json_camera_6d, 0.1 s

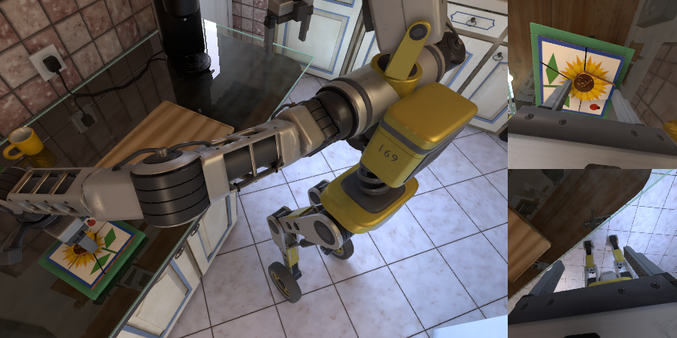R 88 -347 768, -3 58 82, 81 -46 36, 110. L -389 154 619, -3 57 82, -89 -39 24, 74. Base. Camera 1551, 3 -58 -82
{"right": {"position": [0.088, -0.347, 0.768], "rotation": [-0.587, -0.670, 0.454, 0.809, -0.465, 0.360], "gripper": 0.110}, "left": {"position": [-0.389, 0.154, 0.619], "rotation": [-0.457, 0.720, -0.523, -0.889, -0.391, 0.239], "gripper": 0.074}, "base": [0.000, 0.000, 0.000]}

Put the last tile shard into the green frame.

{"right": {"position": [0.088, -0.347, 0.768], "rotation": [-0.587, -0.670, 0.454, 0.809, -0.465, 0.360], "gripper": 0.110}, "left": {"position": [-0.389, 0.156, 0.623], "rotation": [-0.457, 0.720, -0.523, -0.889, -0.391, 0.238], "gripper": 0.067}, "base": [0.000, 0.000, 0.000]}
